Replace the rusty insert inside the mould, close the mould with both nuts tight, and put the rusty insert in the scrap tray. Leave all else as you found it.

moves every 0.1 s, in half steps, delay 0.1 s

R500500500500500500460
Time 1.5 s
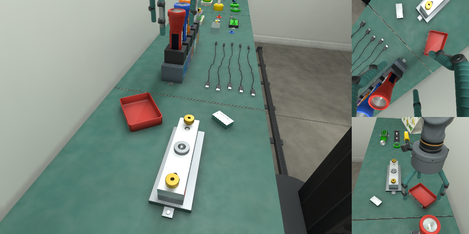C541 R497549418500600500476500403128e547451399

R504508482500524500460
R512520456500560500460
R516530435500584500460
R520534428500594500460
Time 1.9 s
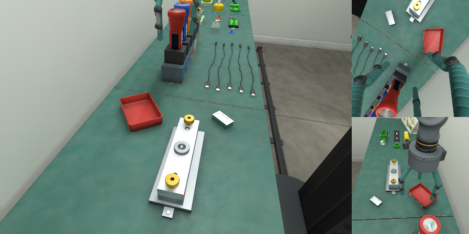C541 R499553410499600500441500419108e547449394

R520534428500600500460
R521534427500602500460
R520534428499600498460
R519536426499600498467
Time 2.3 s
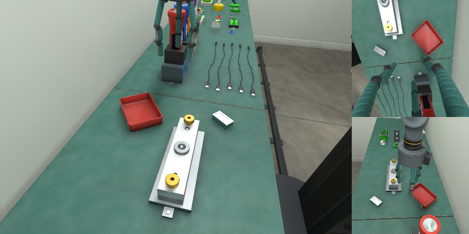C541 R503561394499600500402499481072e546448383

R520538428502602499500
R521536427502602499500
R521536427500600500500
R520536428500600500500
